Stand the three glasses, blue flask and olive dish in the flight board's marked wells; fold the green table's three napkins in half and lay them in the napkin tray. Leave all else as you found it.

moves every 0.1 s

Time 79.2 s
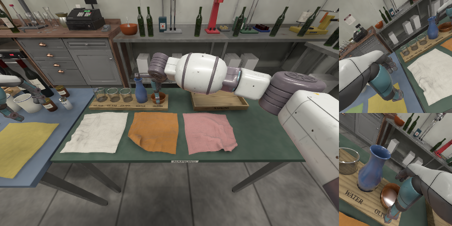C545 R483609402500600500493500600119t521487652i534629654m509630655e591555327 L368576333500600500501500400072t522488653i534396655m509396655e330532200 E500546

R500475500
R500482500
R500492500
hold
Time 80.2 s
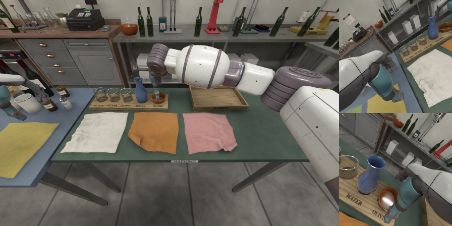C545 R483603402500600500493500600119t521487652i534629654m509630655e591552328 L369577337500600499501499400081t521493653i534391655m509391655e329533204 E500546

L514508541496499500500t500510500i500491500m500491500
L517509547495499501500m500494500
L518510549495499501500t500503500
L519510550496499501500i500499500
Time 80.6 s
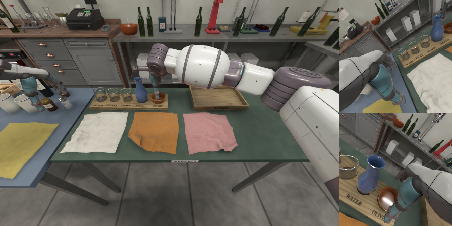C545 R483603402500600500493500600119t521487652i534629654m509630655e591552327 L375581354500600492502492400100t521502653i534382655m509382655e330536228 E500546

L518509550496499501500e512506562
L518509550496499501500
L518509550496499501500
L519511550496499501500
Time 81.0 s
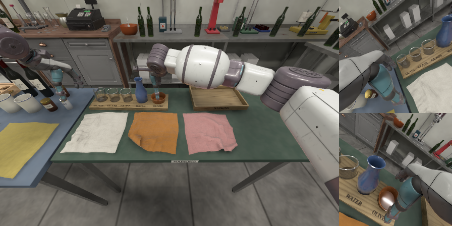C545 R483603402500600500493500600119t521487652i534629654m509630655e591552327 L381584372500599486503486401100t521502653i534382655m509382655e336539253 E500546

L518510550496499501500
L518510550496499501500
L517510549496499501500e530502553
L517510547496499501500e531501548
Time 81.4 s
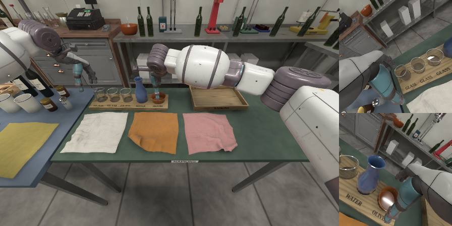C545 R483603402500600500493500600119t521487652i534629654m509630655e591552327 L390589395500598478505478403100t521502653i534382655m509382655e347542276 E500546

L515510542497499501500e530500543
L510513529498499501500
L504515515
L500510504
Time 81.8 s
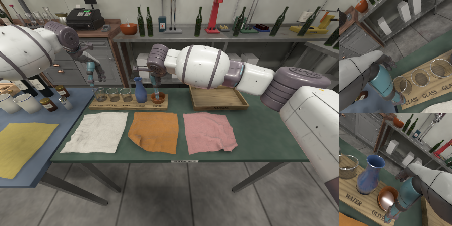C545 R483603401500600500493500600119t521487652i534629654m509630655e591552327 L394594407499596473506473404100t521502653i534382655m509382655e356543289 E500546

L499504500
hold
hold
hold
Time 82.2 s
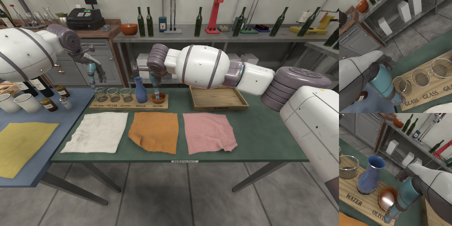C545 R483603402500600500493500600119t521487652i534629654m509630655e591552328 L394595408499597474506474404100t521502653i534382655m509382655e356543289 E500546

hold
L497508496t500496500i500503500m500503500
L496516492t500495500i500505500m500505500
L496523490t500495500
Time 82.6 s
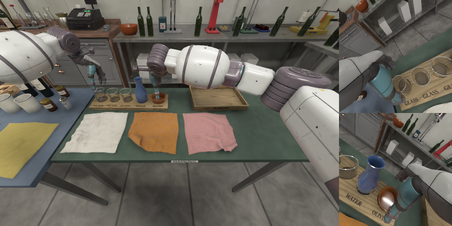C545 R483603402500600500493500600119t521487652i534629654m509630655e591552327 L393598406499597474506475404094t521499653i534385655m509385655e355544288 E500546

L498525491t500495500i500505500m500505500
L499524493t500495500i500505500m500505500
L500520495t500495500i500505500m500505500
L500511497t500496500i500505500m500505500
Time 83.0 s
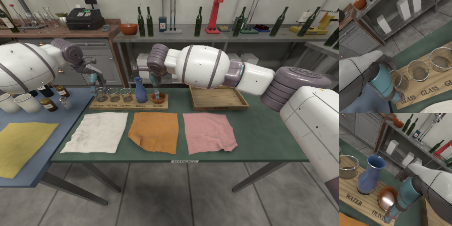C545 R483603402500600500493500600119t521487652i534629654m509630655e591552327 L393607403499597474506475403082t522493653i534391655m509391655e353548285 E500546

L500505499t500496500i500505500m500505500
Lt500496500i500505500m500505500
Lt500496500i500505500m500505500
Lt500496500i500505500m500505500
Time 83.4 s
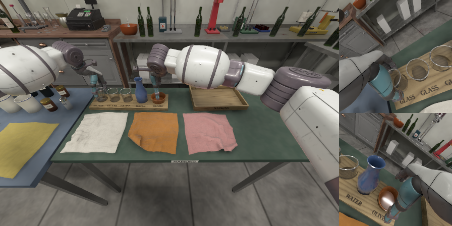C545 R483603402500600500493500600119t521487652i534629654m509630655e591552327 L393609403499597474506475404071t522489653i534397655m509397655e353549285 E500546

Lt500496500i500505500m500505500
Lt500496500i500505500m500505500
Lt500496500i500505500m500505500
Lt500496500i500505500m500505500
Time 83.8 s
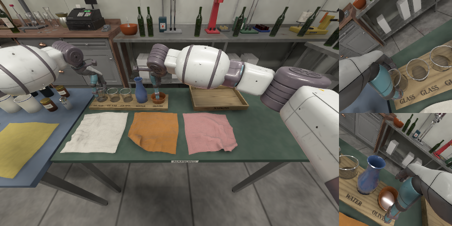C545 R483603402500600500493500600119t521487652i534629654m509630655e591552327 L393608403499597474506475404060t522484653i534403655m509403655e353549285 E500546

Lt500496500i500505500m500505500
Lt500501500i500505500m500501500
Lt500499500i500501500m500501500
Lt500491499i500503499m500504498
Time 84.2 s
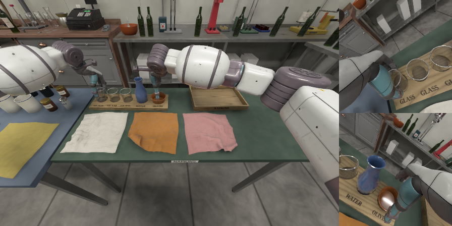C545 R483603402500600500493500600119t521487652i534629654m509630655e591552327 L393608403499597474506475404057t522484653i534407655m509405655e353549285 E500546

Lt501481498i499506499m500508498
Lt501477496i499510498m500510497
Lt501479497
Lt501478496i499511498m500512497
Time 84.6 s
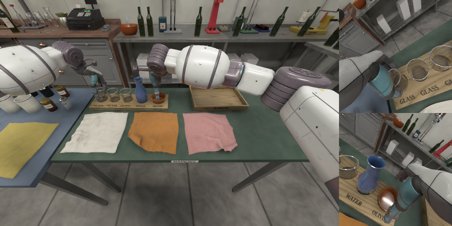C545 R483603402500600500493500600119t521487652i534629654m509630655e591552327 L393609403499597474506475404053t522481653i534407654m509406654e353549285 E500546

hold
hold
L500495500502500500500
L500491500504500500500
L501490499506501499500
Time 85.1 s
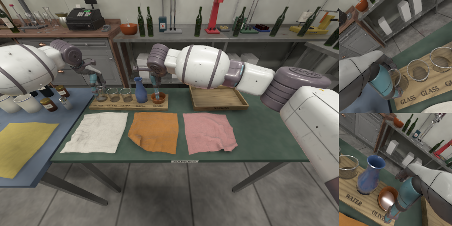C545 R483603402500600500493500600119t521487652i534629654m509630655e591552327 L393606403499598478506478403053t522481653i534408654m509406654e352548284 E500546

L502493498507501499500e491496488
L501496498508500499500
L501496497509500500500
L501497497509500500500
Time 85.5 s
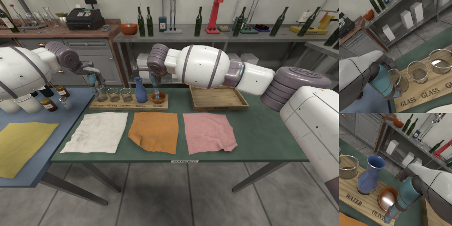C545 R483603402500600500493500600119t521487652i534629654m509630655e591552327 L393605403499599490505490401053t522481653i534408654m509406654e349548278 E500546

L501496497508500499500
L501496497507500499500
L501497498506501499500
hold
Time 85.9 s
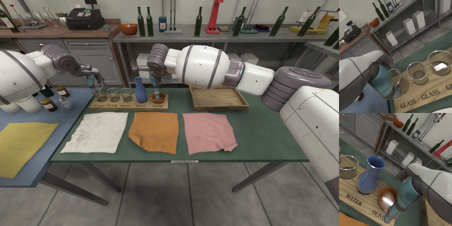C545 R483603402500600500493500600119t521487652i534629654m509630655e591552328 L394603402500600499505499400053t522481653i534408654m509406654e345548273 E500546

L500500500501500500500
L500500500
hold
hold
L500502499
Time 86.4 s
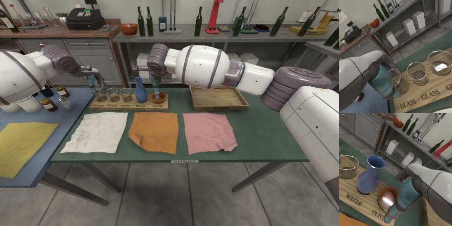C545 R483603402500600500493500600119t521487652i534629654m509630655e591552327 L394603402500600500505500400053t522481653i534408654m509406654e345548272 E500546

L499504499
L499506498
L498506499
L499506499
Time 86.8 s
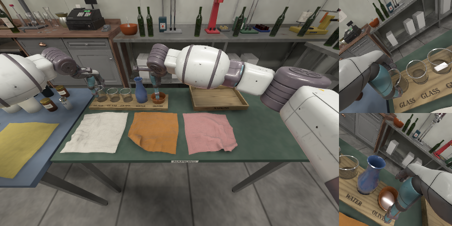C545 R483603402500600500493500600119t521487652i534629654m509630655e591552327 L393606402500600500505500400053t522481653i534408654m509406654e345549272 E500546

L499506499
L500506499
L500506500
L500506500
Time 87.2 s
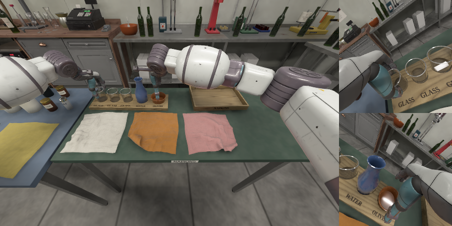C545 R483603402500600500493500600119t521487652i534629654m509630655e591552327 L393608401500600499505499400053t522481653i534408654m509406654e345550272 E500546

L500506500
L500506500
L500505500
L500505500
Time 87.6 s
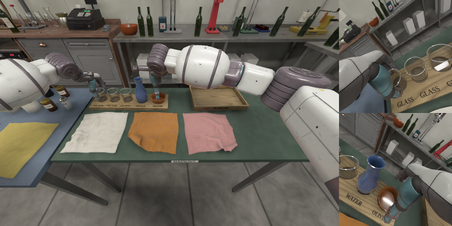C545 R483603402500600500493500600119t521487652i534629654m509630655e591552328 L393610401500600500505500400053t522481653i534408654m509406654e345551272 E500546

Lt502478497
L500500501
hold
hold
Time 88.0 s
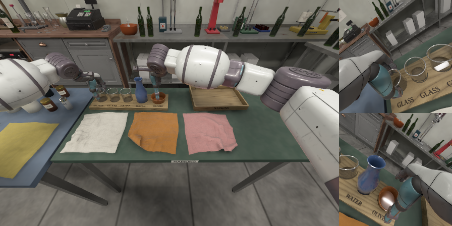C545 R483603402500600500493500600119t521487652i534629654m509630655e591552327 L393610402500600500505500400053t522481653i534408654m509407654e345551272 E500546

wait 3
Lt501486498i499506499m500507499
Lt500498500i500501500m500501500
Lt500501500i500499500m500499500
hold
Lt500500499i500499500m500499500
Lt500501500i500499500m500499500
Lt500503500i500496500m500496500
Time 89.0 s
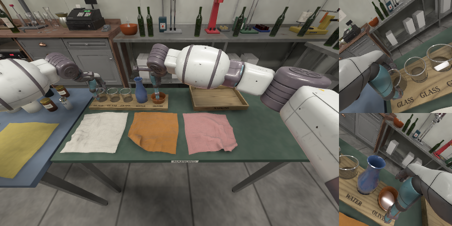C545 R483603402500600500493500600119t521487652i534629654m509630655e591552327 L393610402500600500505500400059t522484653i534406654m509404654e345551272 E500546

Lt500507500i500491500m500492500
Lt500505500i500491500m500492500
Lt500502500
Li500497500
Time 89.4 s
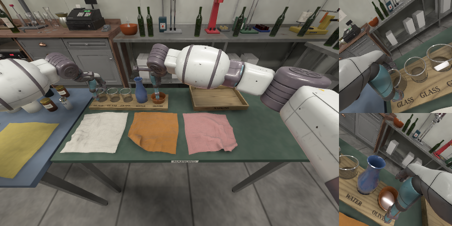C545 R483603402500600500493500600119t521487652i534629654m509630655e591552327 L393610402500600500505500400072t522489653i534397654m509396654e345551272 E500546

hold
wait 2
L500491500t500502500i500498500m500498500
L500481500t500505500i500494500m500494500
L500469500t500508500i500491500m500491500
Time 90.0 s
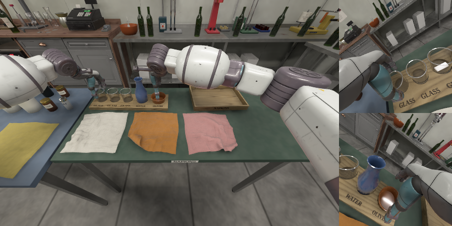C545 R483603402500600500493500600119t521487652i534629654m509630655e591552327 L393605402500600500505500400079t522492653i534392654m509392654e345550272 E500546

L500466499t500508500i499492500m500492500
L500469500
L500478500i500498500
L500489500500500500500
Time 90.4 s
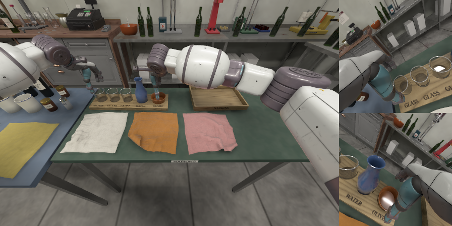C545 R483603402500600500493500600119t521487652i534629654m509630655e591552328 L393594401500600500505500400092t522498653i534386654m509386654e345547272 E500546

hold
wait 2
Li499499500m499501500
Lt500504501i497495501m498515498
Lt500509500i493490500m498539481
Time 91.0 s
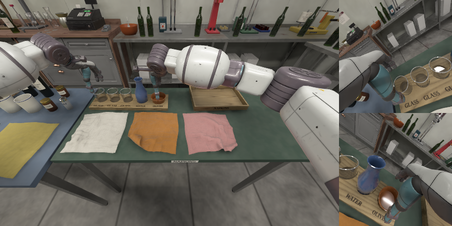C545 R483603402500600500493500600119t521487652i534629654m509630655e591552327 L393593401500600500505500400092t522500653i533383655m508390654e345546272 E500546

Lt500513499i490488499m499554453
Lt500511498i492491498m501539448
Li495495499m501518465
hold
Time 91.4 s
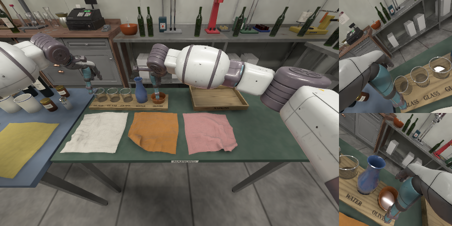C545 R483603402500600500493500600119t521487652i534629654m509630655e591552327 L393593401500600500505500400086t521513652i523370653m508443600e345546272 E500546

Li499500500m500502492
hold
hold
Rm500499500
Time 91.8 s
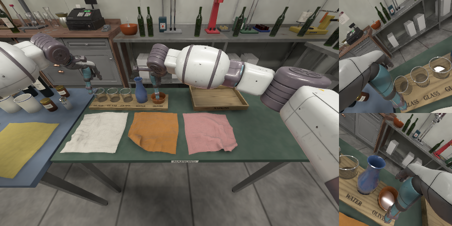C545 R483603402500600500493500600119t521487652i534629654m509630655e591552327 L393593401500600500505500400085t521514652i522370653m508445593e345546272 E500546

Ri497501500m499486501
Ri492501499m498447484
Rt500499500i491501499m499434460
Ri492501499m501446446
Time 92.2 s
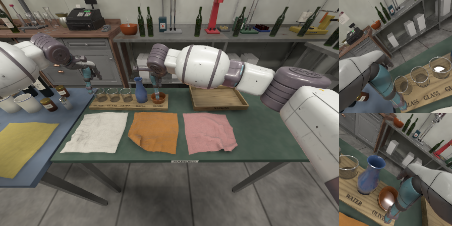C545 R483603402500600500493500600092t521486652i525630653m507568627e591552327 L393593401500600500505500400085t521514652i522370653m508445593e345546272 E500546

Rm502476459
Rm501493481
Rm500498492
Rm500500494
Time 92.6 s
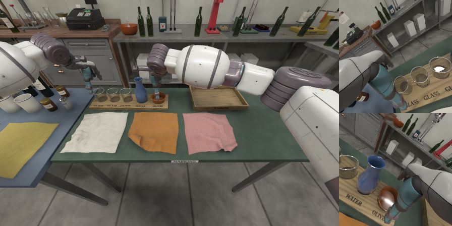C545 R483603402500600500493500600086t521486652i522630653m508554596e591552327 L393593401500600500505500400085t521514652i522370653m508445593e345546272 E500546

hold
Rm500500498
hold
Rt500504501i499499500 Lt500497501
R499500494t500509501i499496501 L502500494t500491502i500504501
R498499485t500511501i499493502 L505501484t500488502i500507502e494495490
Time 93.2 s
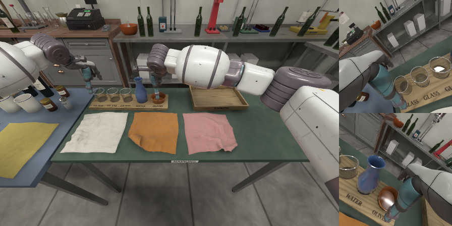C545 R483603401500600500493500600080t521490653i521628653m508554593e592552327 L394593401500600500505500400082t521511653i522372653m508445593e344546271 E500546

R496498471500501500500t500511501i500491502 L509501470t500487501i500509502
R494496459500501501500t500510500i500490501 L513501458500501499500t500489500i500510501
R486496452500501501500t500511500i500489500e502501499 L511502451t500491499i500511500
R476496452t500511500i500490500e492499503 L505503450500501499500t500491499i500510499
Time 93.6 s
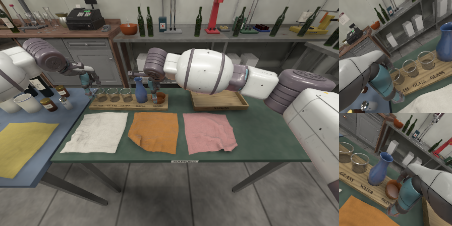C545 R480602386499600501494499600060t521504653i521615655m508554593e594553326 L398594386501600501504501400059t522495653i522385655m508445593e339545261 E500546

R466497455499501500500t500511500i500490500e477499508 L498504453499501498500t500490500i500509500
R458498459499502500500t500510500i500490500e467502510 L491505457499502498500t499490500i499509500
R454497463499502500500t500503500i500490500e460501511 L487504460t499496500i499510500
R453496463499501500500t500502500i500497500e457501510 L486504461499501499500t500497500i500504500
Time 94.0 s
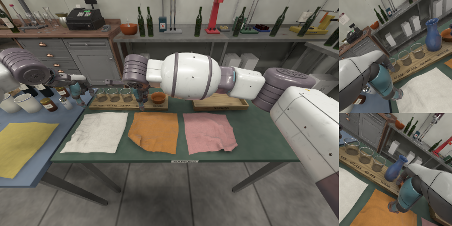C545 R465600369498600501497499600042t521516653i521602655m508554593e583553330 L396595367502600501502501400043t521484653i521397655m508445593e333542244 E500546

R455496463499501500500t500502500i500496500e456503508 L487504461t500498500i500504500
R455496463500501501500t500503500i500497500e455501507 L487503462499501499500t501497500i501504500
R455502464500501501500t500508499i501490499m500500498e454504505 L487508462t501485498i502517498m500500497
R456510466t500501500i500499500m501500500e454509502 L487517463t500499500i500502500m500500501
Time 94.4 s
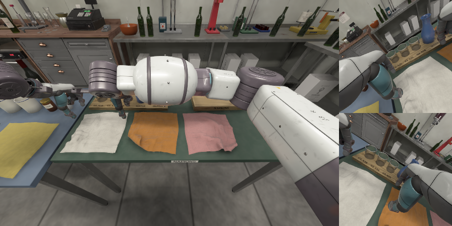C545 R446599354497600500498499600036t521519653i522597655m508554593e564554333 L391597352503600500501500400034t522480653i522405654m508445592e330538227 E500546

R465523473499501500500i500501500m500500501e463515499 L489529471500500499500i499497500m500500501
R477538482m500500501e477521497 L493541481
R490542492500501501500e490522496 L497543491499501499500
R497534498 L500534498
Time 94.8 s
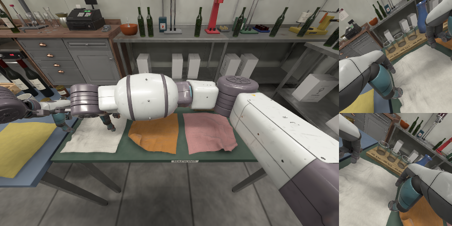C545 R436612345497600500499500600037t521518653i522598655m509554593e553562332 L388612342504600500501500400037t521481653i521403654m508446593e329537218 E500546

R500519500 L500520500
hold
hold
L500499500
